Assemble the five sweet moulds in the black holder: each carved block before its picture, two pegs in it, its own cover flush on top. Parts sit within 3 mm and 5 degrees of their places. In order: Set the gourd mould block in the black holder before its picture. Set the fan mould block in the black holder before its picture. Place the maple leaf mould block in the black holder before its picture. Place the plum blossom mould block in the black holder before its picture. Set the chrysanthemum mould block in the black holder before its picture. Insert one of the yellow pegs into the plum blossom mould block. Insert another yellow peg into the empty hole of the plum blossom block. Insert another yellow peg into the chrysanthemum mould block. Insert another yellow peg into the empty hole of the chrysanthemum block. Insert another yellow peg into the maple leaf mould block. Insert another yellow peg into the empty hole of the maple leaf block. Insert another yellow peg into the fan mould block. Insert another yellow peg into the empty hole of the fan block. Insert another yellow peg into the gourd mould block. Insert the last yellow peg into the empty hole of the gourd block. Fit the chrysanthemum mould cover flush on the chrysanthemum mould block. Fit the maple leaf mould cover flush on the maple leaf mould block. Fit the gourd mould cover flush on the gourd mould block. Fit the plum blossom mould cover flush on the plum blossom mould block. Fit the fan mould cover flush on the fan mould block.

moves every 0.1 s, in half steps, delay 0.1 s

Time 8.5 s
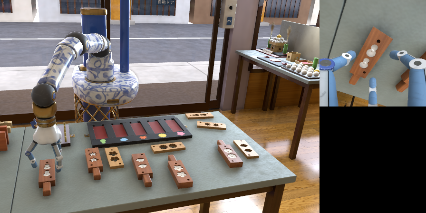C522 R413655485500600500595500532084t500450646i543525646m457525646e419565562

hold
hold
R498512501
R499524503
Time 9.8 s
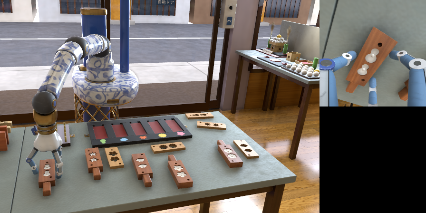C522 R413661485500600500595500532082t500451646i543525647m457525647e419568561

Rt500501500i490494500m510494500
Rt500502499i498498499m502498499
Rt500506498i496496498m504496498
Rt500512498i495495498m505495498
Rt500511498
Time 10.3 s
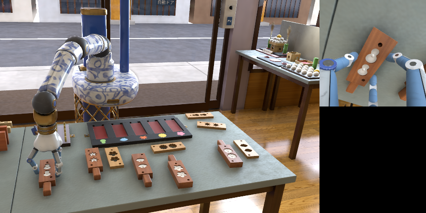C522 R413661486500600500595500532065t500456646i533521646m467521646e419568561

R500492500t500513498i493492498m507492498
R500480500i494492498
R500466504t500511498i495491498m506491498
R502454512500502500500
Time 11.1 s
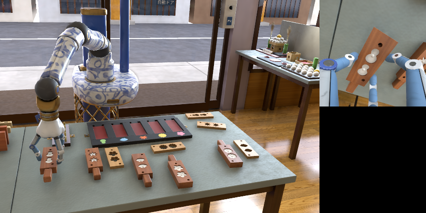C522 R414650491499600500597501524063t500457646i532520646m468520646e420555565

R516488553500546500500
R516492553503556501500
R517496554503566501500i498491499
R517498554501574502500
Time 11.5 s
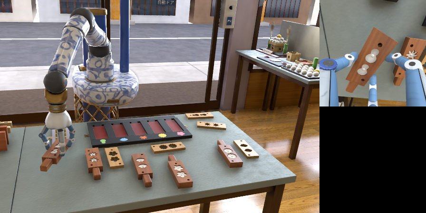C522 R418648502499600500599501488063t500456647i532520646m468519646e424542570

R516498553501576502500
R518498552501576502500
R516500553502578504500
R517498554500578504500
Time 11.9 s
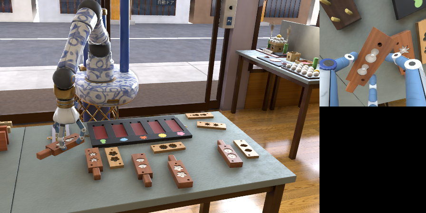C522 R421648513499600500578501437063t500456647i532519646m468519646e431534575

R517498554499576503500
R516498553499576503500
R516500553499578503500
R518500552499578503500
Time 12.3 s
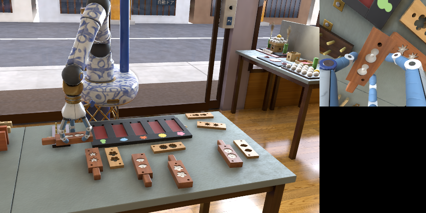C522 R424648525497600500532501405063t500456647i532519646m468519646e438529581

R519498553499576503500
R516498553499576503500
R517500554499576503500
R516500553499576503500
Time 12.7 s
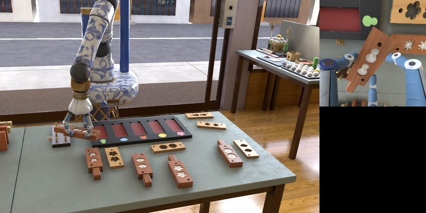C522 R428648536496600501477500403063t500456647i532519646m468519646e446525586

R517500554499578503500
R519498553499576503500e542492530
R519498553499570503500
R516500553499564503500
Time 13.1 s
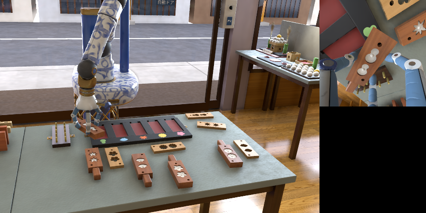C522 R431648546495600501434498425063t500456647i532519646m468519646e453522592

R514502553499554503500
R516504553499542503500
R518508552499532503500
R515514551501522502500
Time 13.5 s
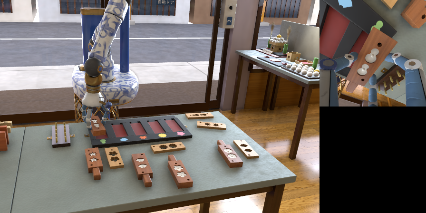C522 R435649558494600502408495460063t500456647i532519646m468519646e459520599

R512518541500514500500
R508520525500506500500
R504516512
R500512504
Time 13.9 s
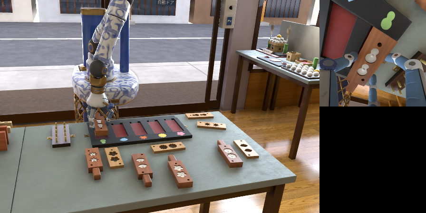C522 R437653566494600502405495469063t500456647i532519646m468519646e461519600

hold
hold
hold
R497504499502498499500
R496510500
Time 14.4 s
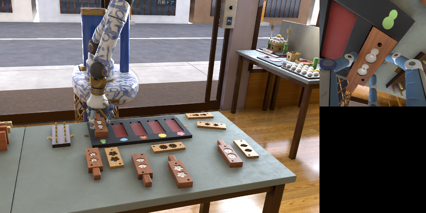C522 R437654566494600502405495468063t500456647i532519646m468519646e460520599

R497512499
R500508500
R504504498
R505504497499500498500
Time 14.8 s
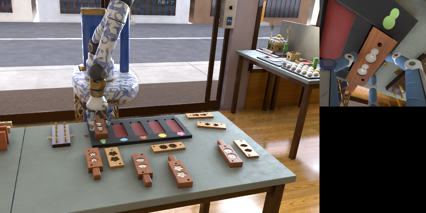C522 R436656566494600503406495468063t500456647i532519646m468519646e460521597

R504506498499500494500
R498510501498500492500
R496512500498500492500
R496510502496500493500
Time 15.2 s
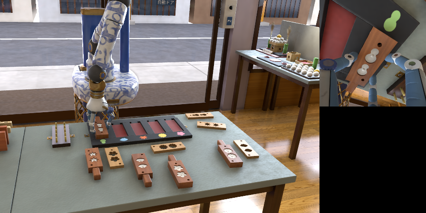C522 R437658566497600502405498468063t500456647i532519646m468519646e457521595

R498506501m502492499
hold
hold
Rt500510499i498495499m502495499
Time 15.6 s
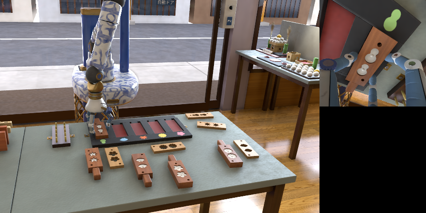C522 R436659566500600500405500468063t500456647i532519646m468519646e452521593

R500500500t500503500i499498500m501498500
Rt500499500i501500500m499500500
R500498500t500499500i501501500m499501500
R500488500t500498500i502501500m498501500
R503474496t500498500i503501500m497501500
R517464480t500495500i507503500m493503500
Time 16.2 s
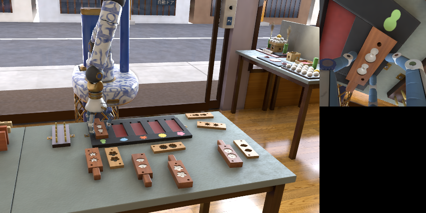C522 R436659566500600501405501468066t500453647i533520646m467520646e453520594

R535462459t500495500i509505500m491505500
R554474434t500497499m492504500
R566488419t500501499
R572496409500502500500t500502500
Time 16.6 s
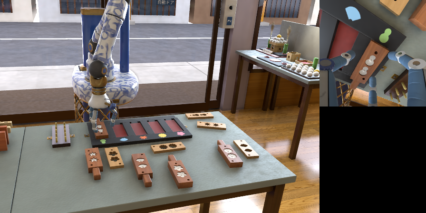C522 R443651558501600500405501468082t500448647i541524646m459524646e459520599

R575498409m499501500e553552481
R573500410500502500500e548554480
R575500409498502501500
R574500408
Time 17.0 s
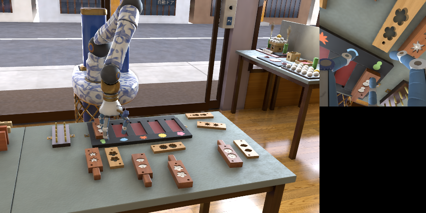C522 R459650539500600501405500469083t500450647i543525646m457525646e470531595

R575500409497502499500
R574500408
R572502409
R568506413
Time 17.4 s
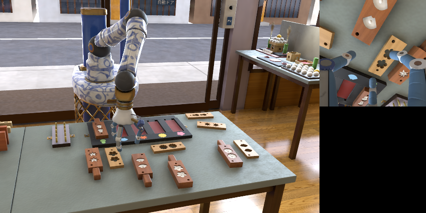C522 R475650520499600501405499470083t500450647i543525646m457525646e476544588

R562510420496502497500
R543512444
R524514467
R511512486499500498500
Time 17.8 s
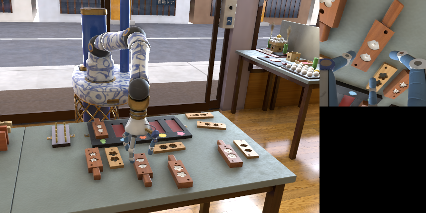C522 R488652505499600500404499471083t500450647i543525646m457525646e475560579

R503508494
hold
hold
hold
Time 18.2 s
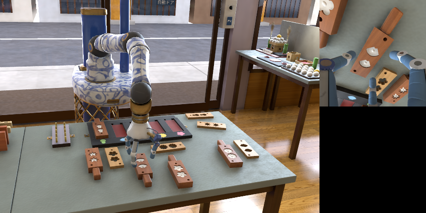C522 R489654503500600500404500471083t500450647i543525646m457525646e474563577

R499514498500502500500
R500528496
R500534496
R499530498
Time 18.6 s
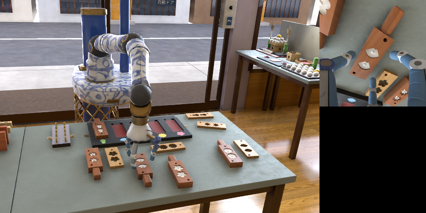C522 R489657502500600500404500472083t500450647i543525646m457525646e474566577

R500518500
hold
R500500500
hold
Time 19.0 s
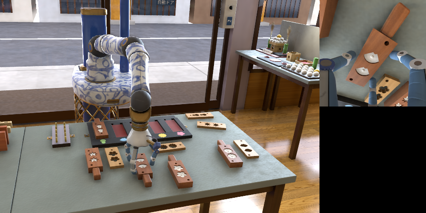C522 R489661502500600500404500472083t500450647i543525646m457525646e474568576

Rt500503500i498498500m502498500
Rt500508500i493496500m507496500
Rt500512500i490494500m510494500
Rt500512500i490494500m510494500
Rt500501500i499499500m501499500
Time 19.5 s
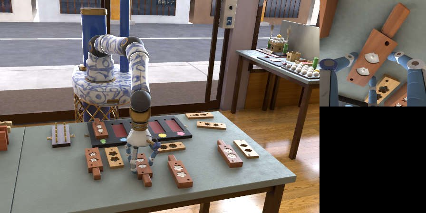C522 R489661502500600500404500472070t500457647i537522646m463522647e474568576

Rt500504498i497497499m503497499
Rt500507498i493494498m507494498
Rt500509498i492493498m508493498
R500496500t500512498i491492498m509492498
R500486500
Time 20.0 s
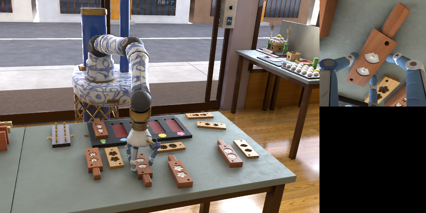C522 R489661502500600500404500472065t500457646i533521646m467521646e474568576

R498474501i495492499m505492499
R497460508
R494452514500496500500
R491454527500486500500i497491498m503491498e514450527
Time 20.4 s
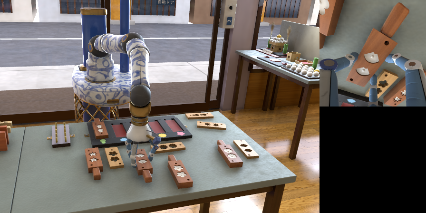C522 R489655503500600500404500472062t500457647i531520646m469520646e474565577

R490464537500478500500
R487476545502468499500
R485484546502458499500
R485490549502446499500
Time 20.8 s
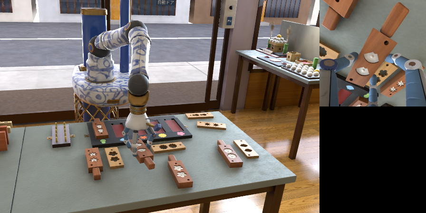C522 R486649511500600500411500454062t500457647i531520646m469520646e476553583

R485492549502438499500i498491499m502491499
R484496551502430499500
R483498549501426497500
R485498549501422497500
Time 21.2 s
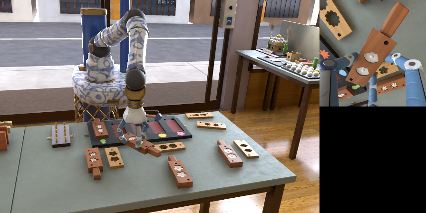C522 R483648521501600501442501419063t500456647i532519646m468519646e474542588

R483498549501420497500
R486498550502422499500
R486498550502422499500
R483498549503422496500e475466513
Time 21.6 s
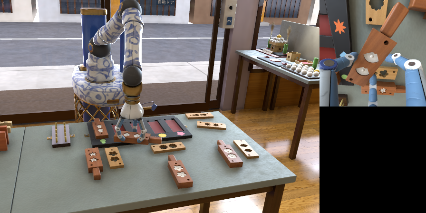C522 R480648532501600501495501400063t500456647i532519646m468519646e469533591

R483498549503424496500e474468511
R485500549501422497500
R485500549501422497500
R483498549501422497500
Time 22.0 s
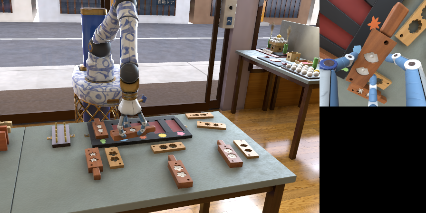C522 R476648542502600503550501414063t500456647i532519646m468519646e463526594

R483498549500422496500
R485498549500422496500
R485498549501424497500
R485500549501424497500
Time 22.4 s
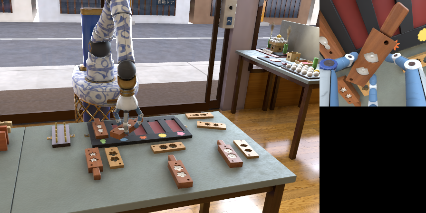C522 R473648552503600503589499454063t500456647i532519646m468519646e455520596

R484500551502426495500
R483500549502432495500
R483500549501440497500
R485502549499452498500
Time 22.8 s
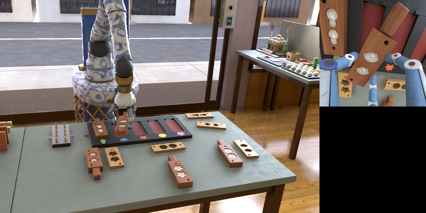C522 R469648563504600505600496504063t500456647i532519646m468519646e448516598

R485504549499460498500
R485510549502472499500
R485516544502482499500
R491520530
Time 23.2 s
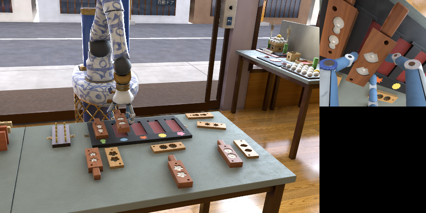C522 R466650573503600505595495531063t500456647i532519646m468519646e445513600

R495518516500496500500
R497514508
R499508503
hold
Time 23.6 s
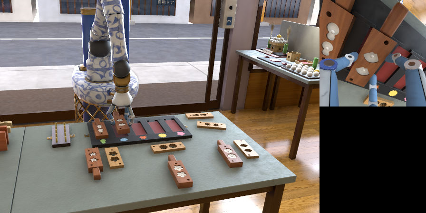C522 R465653576503600505594495534063t500456647i532519646m468519646e445514598

hold
hold
R497506499500502500500
R493512499497504499500
R495514498
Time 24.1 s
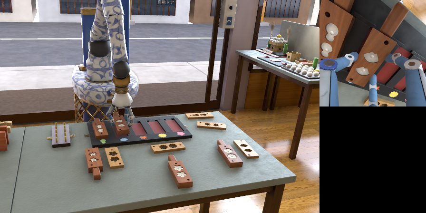C522 R465654576503600505594495533063t500456647i532519646m468519646e446515597

R496510500
R497506495
R496502493
R498506496496500502500
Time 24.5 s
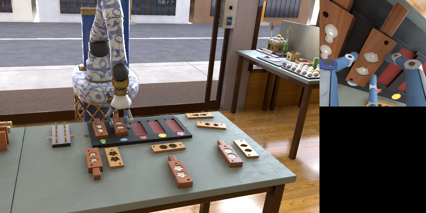C522 R464656575504600504595495532063t500456647i532519646m468519646e446517596

R501510502494500505500
R502512504492500506500
R501512502493500504500
R501506502496500502500
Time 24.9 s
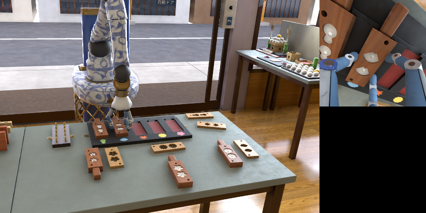C522 R464659576501600500595499532063t500456647i532519646m468519646e450518596

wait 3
Rt500506499i499496499m501496499
R500500500t500499500i499500500m501500500
Ri501500500m499500500
R500498500t500499500i502501500m498501500
R500486500t500499500i503501500m497501500
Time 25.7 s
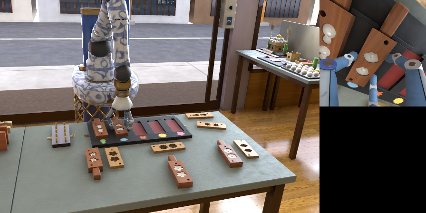C522 R464659576500600499595500532064t500454647i531520646m468520646e452518597

R498474496t500498500i503501500m497501500
R492466477t500492499i510505500m490505500
R488464450t500494500
R482474422t500498500e476502488
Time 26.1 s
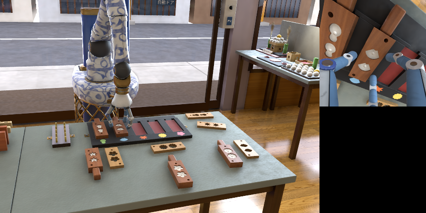C522 R464654574500600499595500532072t500451647i536522646m464522646e449515599

R478486401m496501500
R475496391t500502500
R472498389500500500500
R473500388
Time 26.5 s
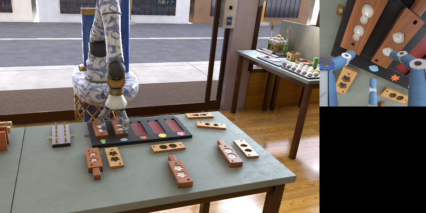C522 R459651555500600500595500532084t500449647i542525646m457525646e444518594

R474500389
R474500389
R473500392500500500500
R474504398i501500501
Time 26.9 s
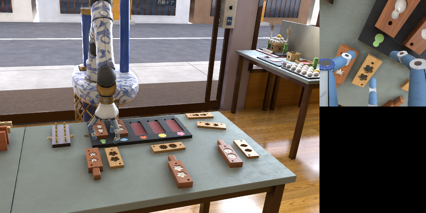C522 R454651531500600500595500532084t500449647i543525646m457525646e439526583

R477510408
R485514436
R492514463
R499510485
